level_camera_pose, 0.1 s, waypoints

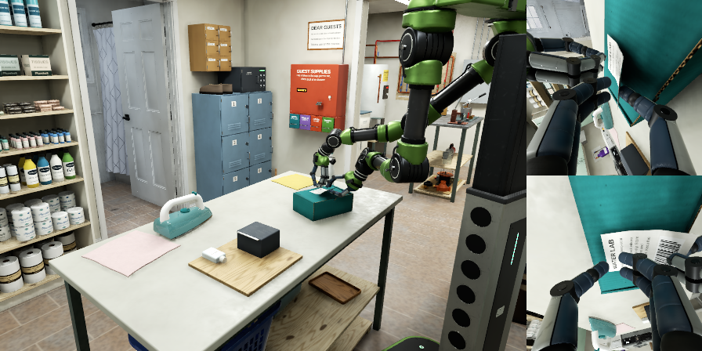R 264 545 1639, -14 97 -20, 54 -10 -84, 13, tips 0 -16 145, 12 14 147, -12 15 147. L 313 542 1564, -74 46 49, 26 87 -42, 9, tips 0 14 145, 12 -13 146, -12 -12 146. Base. Camera 671, 0 29 96, 100 0 0
R566636660486597480554490416013t500500500i500500500m500500500 L578635641426546549526587458009t500500500i500500500m500500500 B500500500

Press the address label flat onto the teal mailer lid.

R566637660t500501500i500500501m500500501 L578635641426546549526587458025t500510500i500493500m500493500
